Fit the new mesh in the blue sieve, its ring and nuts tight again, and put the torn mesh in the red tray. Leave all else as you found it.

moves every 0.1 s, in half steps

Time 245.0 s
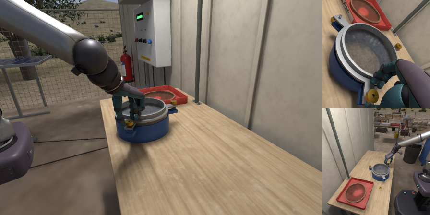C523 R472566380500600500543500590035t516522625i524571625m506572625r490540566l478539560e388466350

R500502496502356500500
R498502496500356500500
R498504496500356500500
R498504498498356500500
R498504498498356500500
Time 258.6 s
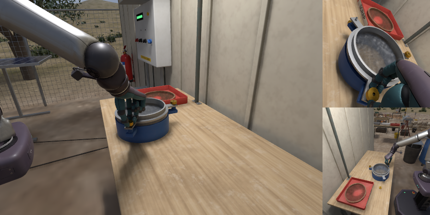C523 R472568379500600500540500591017t513528624i524561626m506560625r490541557l478541551e392467349

R496498500500628500500
R496498500500606500500
R496498502500582498500r500502499
R496500502500564498500
R496500502500556500500
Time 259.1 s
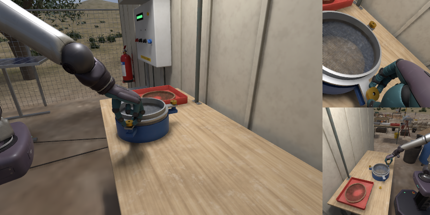C523 R472568379500600500591500541017t514529624i524562626m506560625r490543556l478542551e378463359

R496500502500554500500e479498529
R496498504498552500500
R496498504498552500500
R496498504500552500500
R496498504500550498500
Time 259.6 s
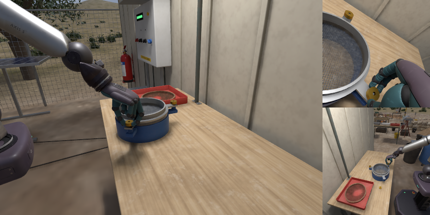C523 R472568379499600500600501505017t514529624i524562626m506561625r490543556l478541551e375463363

R498498504500550498500e501500522
R498500504498562500500
R498498504498576500500
R498498504498592500500
R500498504498608498500t506519494i498486495
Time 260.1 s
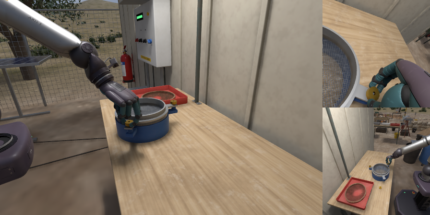C523 R472568379500600501591501459017t514529624i524562626m506561625r490543556l478541551e377463368

R500498504498622500500
R500498504498630500500e570526588
R500498504498634500500
R500498504498634500500
R500498504500636500500
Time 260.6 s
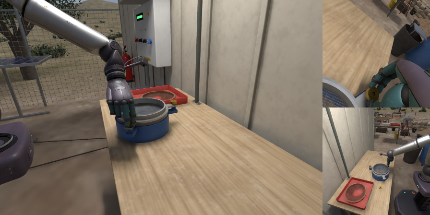C523 R472568379500600500524500403017t514529624i524562626m506560625r490543556l478541551e391468384

R500498504500636500500
R500498504500634500500
R502498502500626502500
R502498502500612502500
R502498502502576500500
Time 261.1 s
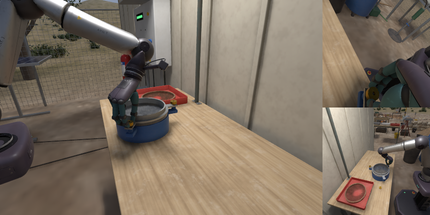C523 R472568379500600499437500422017t514529624i524562626m506561625r490543556l478541551e408479395

R502498502502542500500
hold
hold
R502496500500500500500
hold
R500498500500498500500t503510498i498493498m500496499
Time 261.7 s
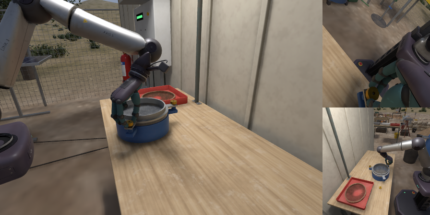C523 R472568379500600500424500435017t515529624i525562626m506561625r490543556l478541551e411481395

Rt501500500i500499500m500499500
R500498500500496500500t500498500i500502500m500502500
R500498500500494500500t500496500i500504500m500504500
R500498500500474500500t500492500i500510499m500510499r500499502l500499501
R500496498502442500500t500494500i499509499m500510499r500497503l501497503e467476488
R498496498502406500500t500497500i499505499m500506499r500498506l500498505
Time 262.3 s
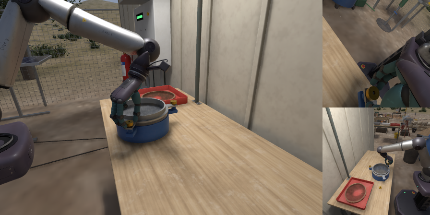C523 R472568379500600500433500426034t514522624i524572626m506570625r490542557l478540552e409480395

R498496498500378500500i499500499m501501500r500499504
R498496500500364500500i500498500l500500502
R498496502500356500500r500500502l501500502
R500496500500356500500
R498496500500354498500r500500502
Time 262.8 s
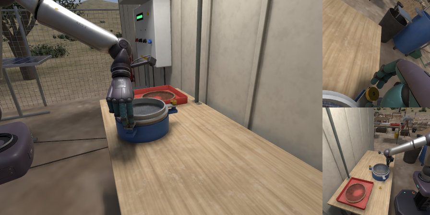C523 R472567379499600501520501402035t514522624i524571625m507571625r490541562l479539557e391469385

R498496500500354498500r500500502l500500502
R498498500500354498500r500500502
R498498500498370498500r500500502l500500502
R498500500500396498500r500500502
R498498500500420498500
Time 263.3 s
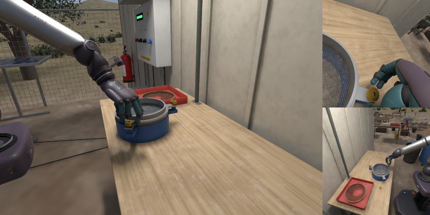C523 R472567380500600500592500461035t514522624i524571625m507571625r490541565l478539559e376463369

R498500498500434500500
R498498498500440500500e489498473
R500498496500444500500
R500498496500446500500
R500498496500448498500
